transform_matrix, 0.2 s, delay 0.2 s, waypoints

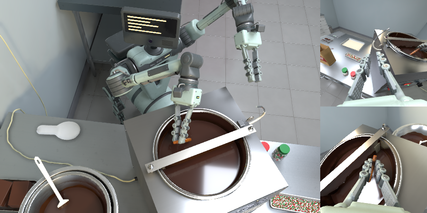R 627 -323 1369, 52 -60 -61, -85 -33 -41, 10. L 621 22 1405, 80 -47 -38, -33 -87 37, 19. Camera 891 -621 2200, -40 33 -85, 62 79 1
right matrix: -0.046 -0.851 0.523 0.627 -0.730 -0.329 -0.600 -0.323 0.682 -0.409 -0.606 1.369; gripper: 0.010
left matrix: 0.502 -0.335 0.798 0.621 0.167 -0.867 -0.469 0.022 0.849 0.368 -0.379 1.405; gripper: 0.019

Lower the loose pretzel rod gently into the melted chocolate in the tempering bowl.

right matrix: -0.046 -0.851 0.523 0.627 -0.730 -0.329 -0.599 -0.324 0.682 -0.409 -0.606 1.370; gripper: 0.033
left matrix: 0.499 -0.336 0.799 0.621 0.163 -0.868 -0.468 0.023 0.851 0.364 -0.378 1.404
